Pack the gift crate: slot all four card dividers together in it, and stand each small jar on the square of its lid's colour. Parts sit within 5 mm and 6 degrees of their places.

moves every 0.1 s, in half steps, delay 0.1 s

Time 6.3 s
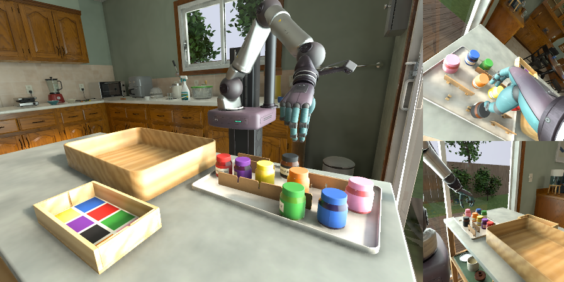C516 R554537387498600498442497419039t515519624i524572626m506574625r490540567l478539560e560439487

R386532428495500503500t500509500i500494500m500488500
R393550433495502503500t500510500i500494500m500495500
R412574445495502503500t500508500i500496500m500495500
R432590459t500504500m500497500
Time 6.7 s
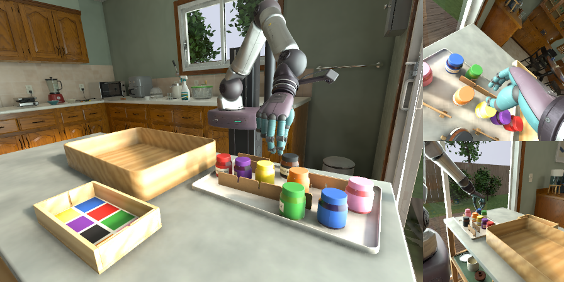C516 R536544375496600495442494419019t515530624i524563626m506565626r490540567l478539560e556444475

R459586478t500501499i500497499m500498499
R478570490t501509497i499494498m500494498r500500498l501500498
R492542498t500501500i500500499m500499500r500500499l501500499
Ri500501501
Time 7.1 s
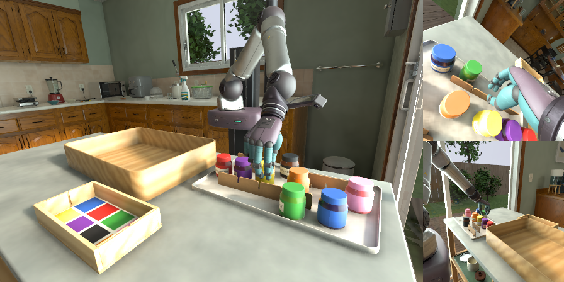C516 R531556372496600495441493419010t516535623i523559625m506560624r490540566l479539559e557451468

Rr500500501
Ri500501501
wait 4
R500496504
hold
hold
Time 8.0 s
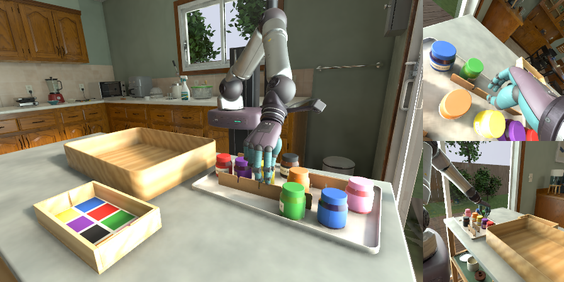C516 R531558372496600494441493419014t515532624i523561626m506561625r490540566l479539559e559452467

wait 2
R500510504
R500522504t500505500i500494500m500495500
R500532504500498500500
R501530502t500505500i500493500m500495500
